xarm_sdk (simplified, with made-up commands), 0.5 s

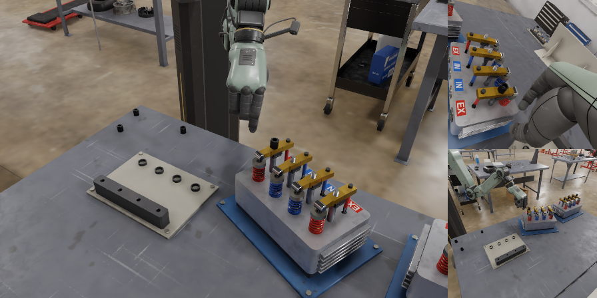R 586 -259 211, 5 0 -100, 78 -63 4, 15, tips 19 32 149, 20 80 150, 8 53 89, -13 48 80. Base. Camera 1205 -687 703, -69 39 -61, 50 87 -1
arm.set_servo_cartesian([586.4, -259.2, 210.6, 177.8, -1.5, 51.3])
arm.set_gripper_position(111)
arm.move_thumb(19.5, 32.2, 148.9)
arm.move_index(20.3, 79.8, 149.9)
arm.move_middle(8.3, 52.7, 89.1)
arm.move_ring(-13.4, 48.2, 79.8)
base.move(0.0, 0.0, 0.0)

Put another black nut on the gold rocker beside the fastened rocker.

arm.set_servo_cartesian([474.3, -274.6, 163.9, 177.9, -1.0, 68.5])
arm.set_gripper_position(109)
arm.move_thumb(19.6, 32.3, 148.9)
arm.move_index(20.1, 79.5, 149.9)
arm.move_middle(7.4, 52.1, 88.6)
arm.move_ring(-13.4, 48.2, 79.9)
